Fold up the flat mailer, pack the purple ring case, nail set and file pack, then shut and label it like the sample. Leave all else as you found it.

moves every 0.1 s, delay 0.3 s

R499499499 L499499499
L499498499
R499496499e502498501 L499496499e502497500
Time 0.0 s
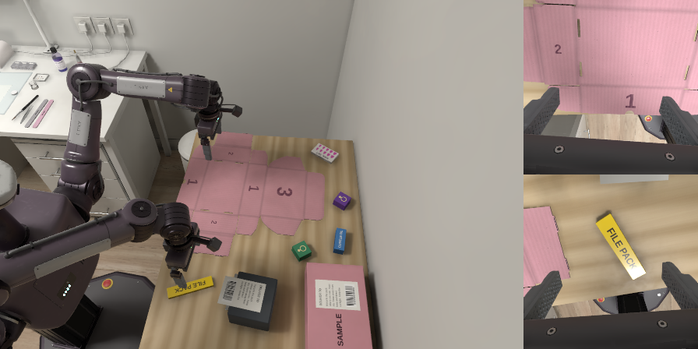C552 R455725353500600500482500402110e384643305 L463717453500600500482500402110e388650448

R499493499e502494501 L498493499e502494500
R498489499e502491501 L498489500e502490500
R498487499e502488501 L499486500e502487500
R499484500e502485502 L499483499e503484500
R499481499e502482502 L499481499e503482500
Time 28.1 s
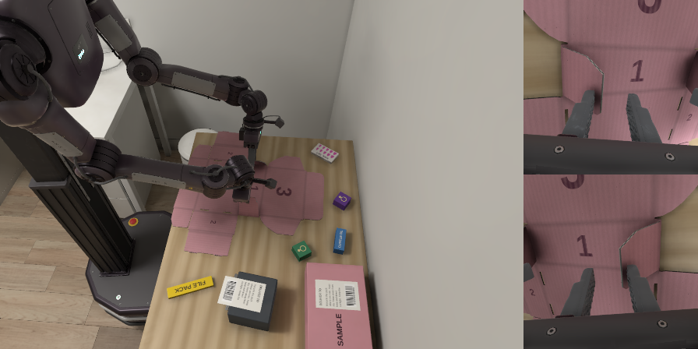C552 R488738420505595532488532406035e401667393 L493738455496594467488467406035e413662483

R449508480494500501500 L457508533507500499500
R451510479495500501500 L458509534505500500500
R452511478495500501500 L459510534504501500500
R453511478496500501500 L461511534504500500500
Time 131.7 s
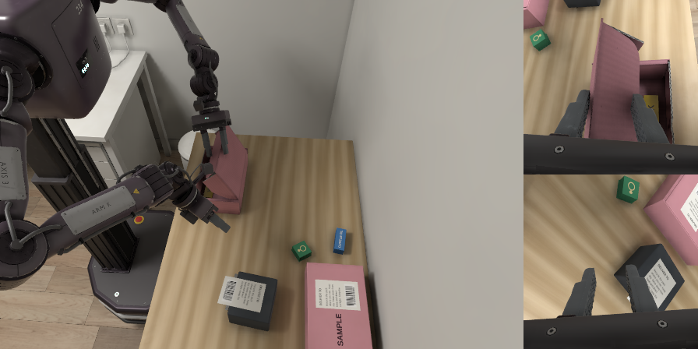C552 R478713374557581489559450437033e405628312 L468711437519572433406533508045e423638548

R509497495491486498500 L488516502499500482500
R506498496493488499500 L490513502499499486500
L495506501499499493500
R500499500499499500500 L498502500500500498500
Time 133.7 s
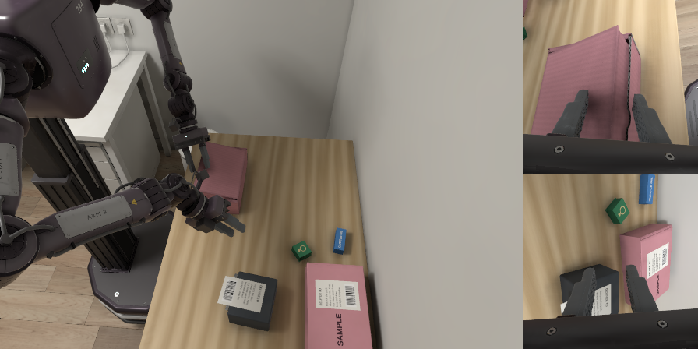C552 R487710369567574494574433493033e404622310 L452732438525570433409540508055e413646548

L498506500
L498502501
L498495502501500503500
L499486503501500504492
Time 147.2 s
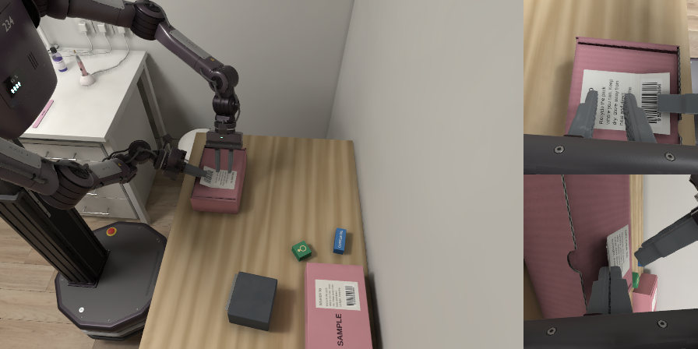C552 R457734435591541491541409497000e390665373 L472730434494582443400500510028e417638505

L498507500
hold
hold
R499497500500500500510
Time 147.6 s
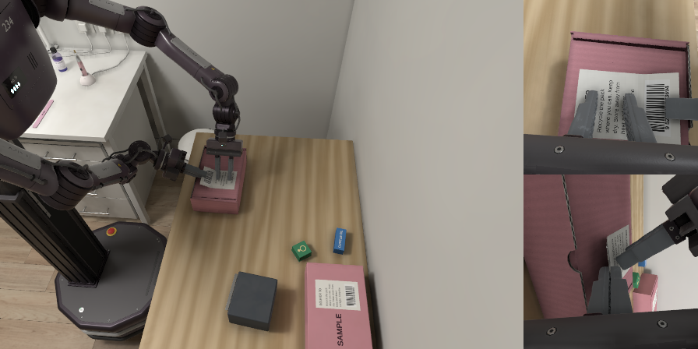C552 R457734435590542491542409497000e390665373 L471735432494582443400500510028e417641501

R499496500500500500512
R498495500
R498494500500500499514
R496496500
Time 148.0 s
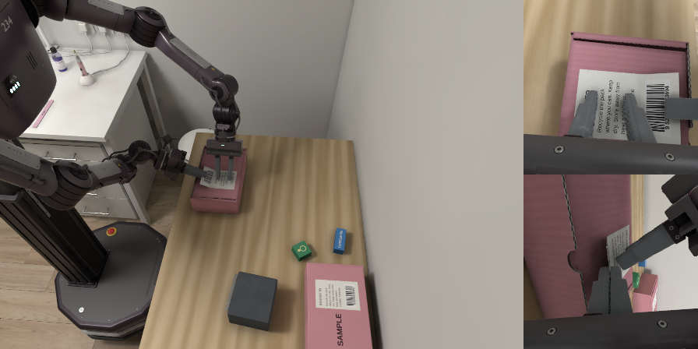C552 R457734435590542491542409497000e390665373 L471735432494581442400500510028e417641501

hold
R497498500
R494498500
R490498500
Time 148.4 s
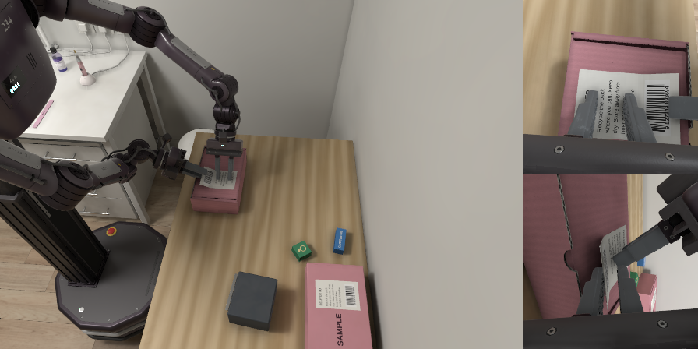C552 R456732435590542491542409497014e391664372 L471735432494581442400500510028e417641501

R487497500500500500503e503499501
R482494501
R480492502
R487495501e510491504
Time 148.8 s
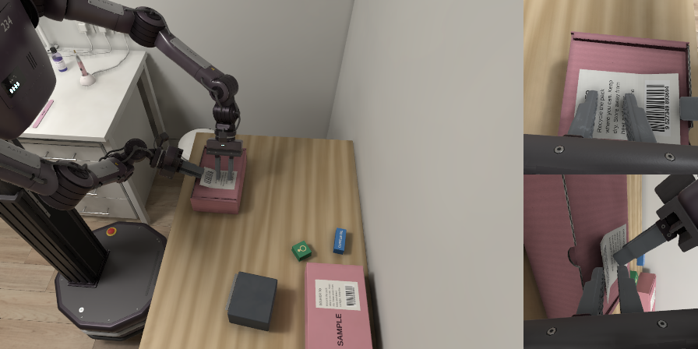C552 R454732435591542491542409497014e391664373 L471735432494581442400500510028e417641501

Re519485502
Re520484500
Re517486498
Re515487497
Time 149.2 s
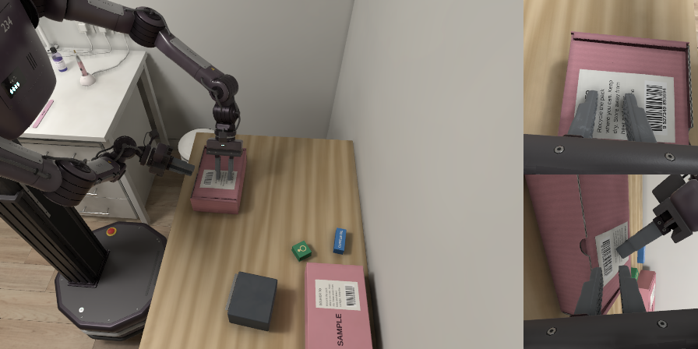C552 R446729436590542492542409497017e393662374 L471735432494581442400500510028e417641501

R499499499e513488496
Re511489496
Re510490496
Re509491496
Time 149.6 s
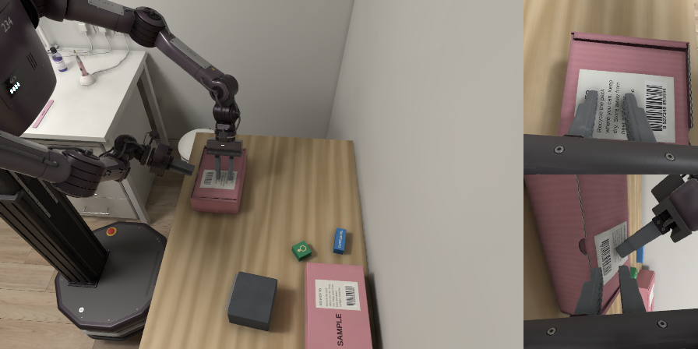C552 R447729436591541491541409497017e401656375 L472735432494581442400500510028e417641501

Re507492496
Re506493497
hold
Re504495499
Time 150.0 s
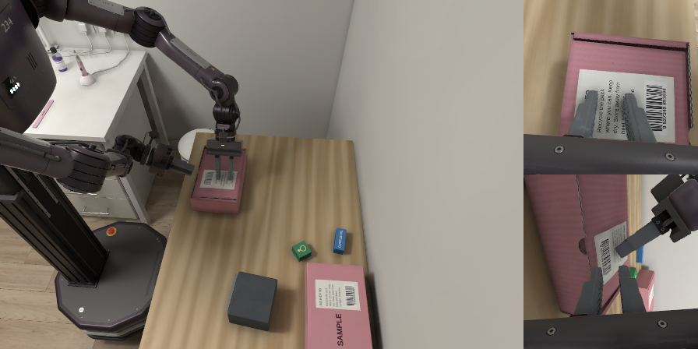C552 R446729436591541491541409497017e406651374 L472735432494581442400500510028e417641501

hold
Re503495501
hold
Re501497504
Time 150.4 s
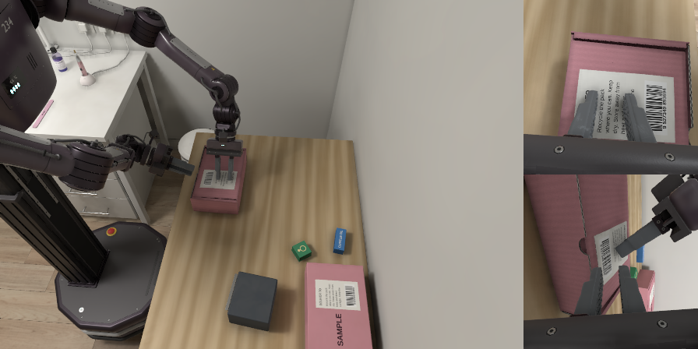C552 R446729436591541491541409497017e409648373 L472735432494581442400500510028e417641501

hold
R497499499e500498506
R484493500e498501503
R473487502e497505498 L497505500
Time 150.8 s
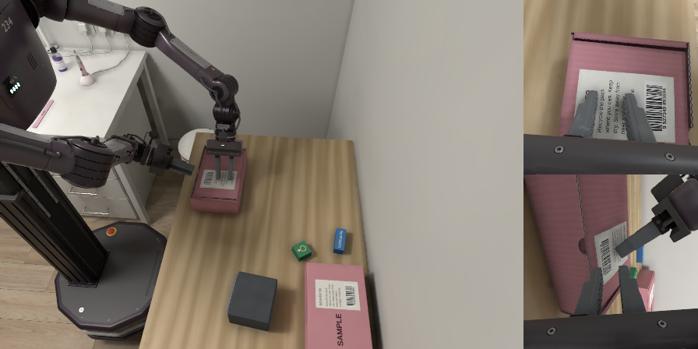C552 R446729436591541492541409497017e409646374 L472735432494581442400500510028e417641501

R480491501 L497499500
L494493500
L484491501
L474494503e488498523
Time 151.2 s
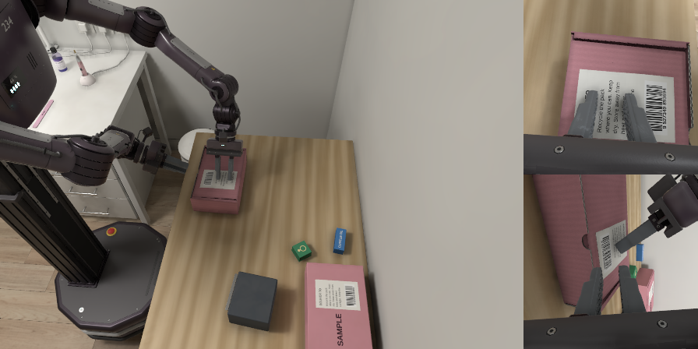C552 R440726437591542492542409497017e409647375 L472735432494581442400500510028e417641501

L476500502
R498499499 L485504500
L493509499
L498511499
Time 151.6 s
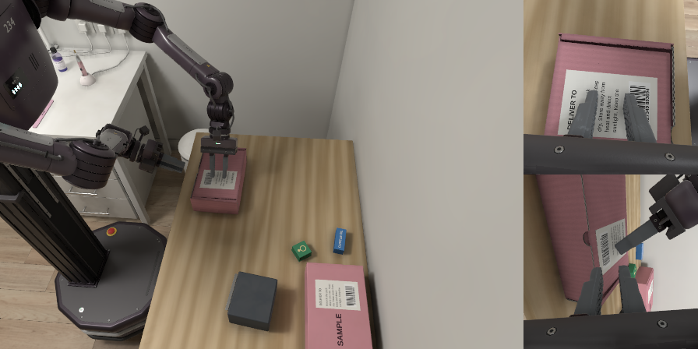C552 R439726437590542491542409497017e408648375 L465733433494582443400500510028e413640509

L500507499
hold
hold
hold
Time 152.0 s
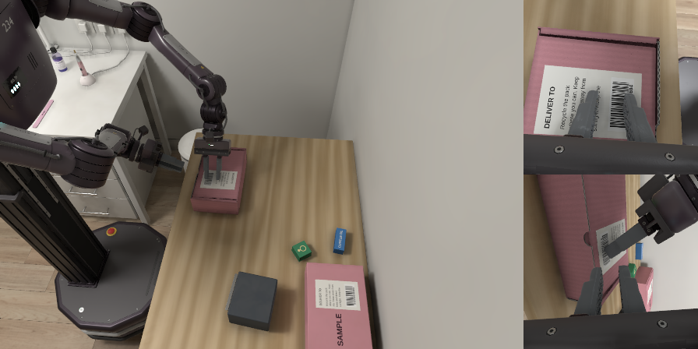C552 R439725437591542491541409497017e409647375 L462735433495582443400500510028e412642510

hold
hold
R500500499
hold
R500500499
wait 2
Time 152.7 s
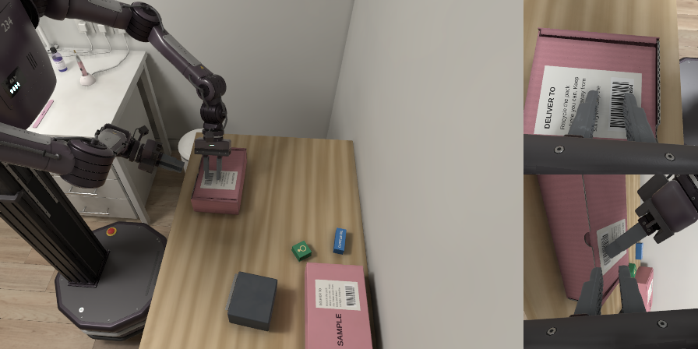C552 R439726437591542491541409497017e408647375 L462735433495582442400501510028e412642510

R496493492501500500514 L498497501
R492485486501500500527 L497488503501499501511
R491482484 L497477513
R490482485500500500540 L495472525500500500521
R489482485 L495471533
R490482485499500499540 L495472535500500500517
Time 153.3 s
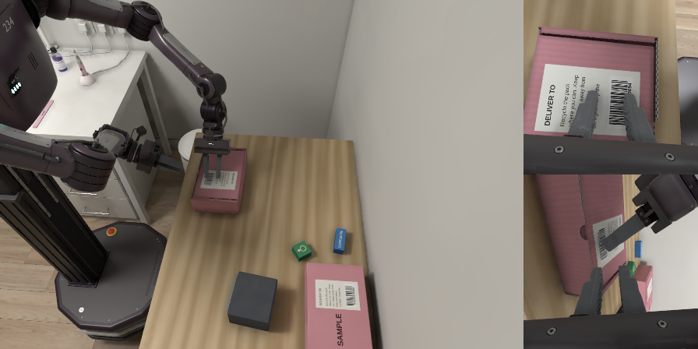C552 R438723434590542492542409496017e410647371 L462734433495582443400500509028e411641512

R491483485500501499529 L495472534
R492485485500501500500 L495472533500501500511
R495491490500500500500 L495473533
R498496496 L495474530
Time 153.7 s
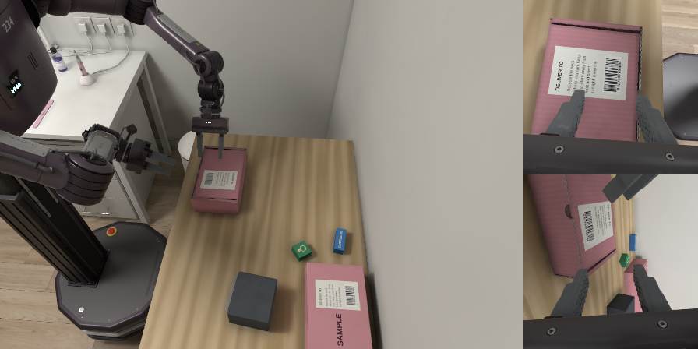C552 R434716428590542492542409496049e412645362 L460723445495582443400500509056e406634524

L496484519
hold
R499500499 L499499499
hold
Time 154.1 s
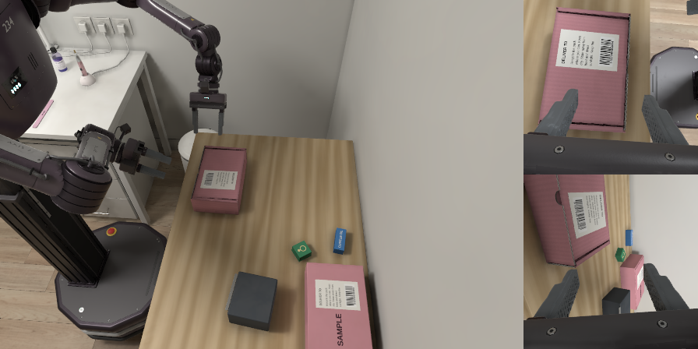C552 R432711423590542492542409496071e412644357 L459711460495582443400501510070e399626533

hold
hold
R498500500 L498500499
R497500500 L499500498
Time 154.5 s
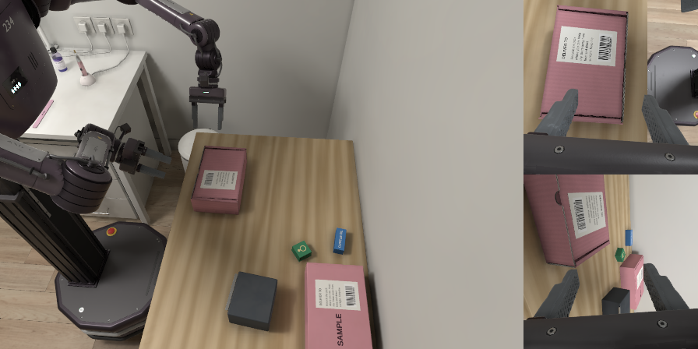C552 R432711423590542491542409496071e412644357 L458708464495582443400500510070e398625534

hold
hold
hold
hold
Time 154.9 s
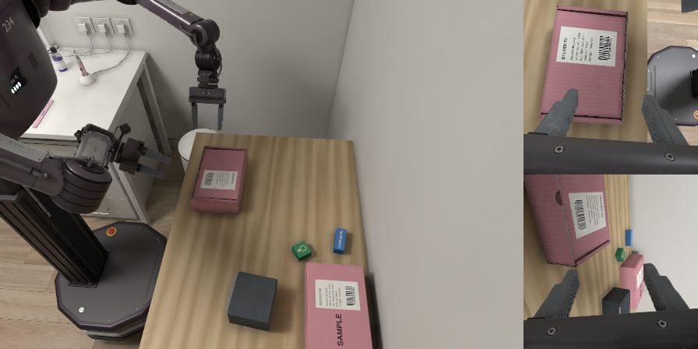C552 R431711423590542491542409496071e412644357 L458708463495582443400500510070e398625534

hold
hold
hold
hold
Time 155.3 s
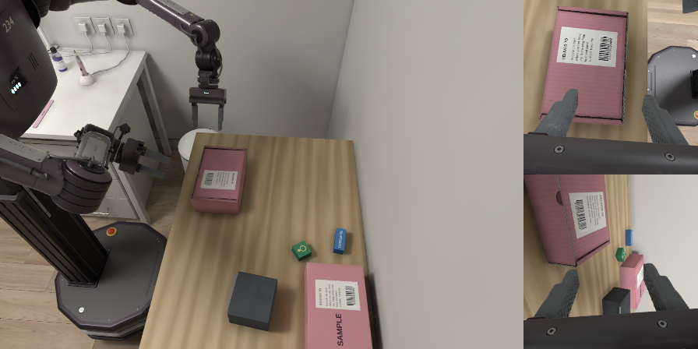C552 R431711423590542491542409496071e412644357 L458708463495582443400500510070e399625534

hold
hold
hold
hold
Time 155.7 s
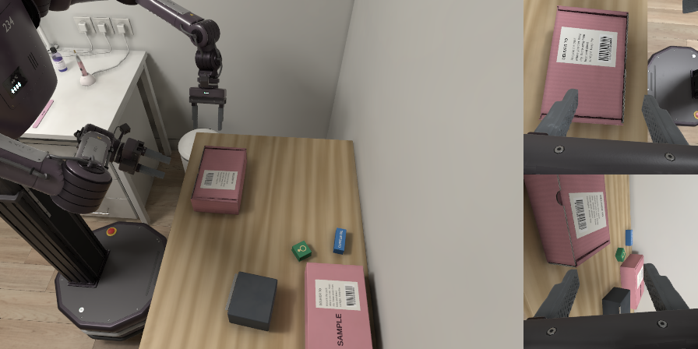C552 R431711423590542491542409496071e412644357 L458708463495582443400500510070e399625534

done
